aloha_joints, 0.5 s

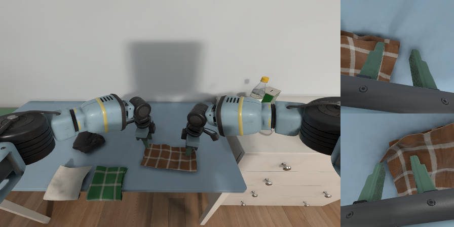R joints 116 20 -112 83 96 -63 -22, 546 -82 827, 1 10 -99, -99 14 0, 40. L joints 108 19 -100 70 90 -74 -48, 588 107 826, -1 -6 -100, 99 -15 0, 40. Torso joints 421. Base. Head 0 40. Camera 191 0 1338, 77 0 -64, 0 -100 0
[1.883, 0.338, -1.740, 1.219, 1.578, -1.287, -0.833, 0.36, 2.019, 0.355, -1.956, 1.445, 1.674, -1.095, -0.376, 0.37, 0.421, 0.000, 0.000, 0.000, 0.001, 0.698]

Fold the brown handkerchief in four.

[1.874, 0.293, -1.726, 1.119, 1.589, -1.298, -0.890, 0.36, 1.993, 0.337, -1.934, 1.340, 1.696, -1.111, -0.468, 0.37, 0.421, 0.000, 0.000, 0.000, 0.000, 0.698]
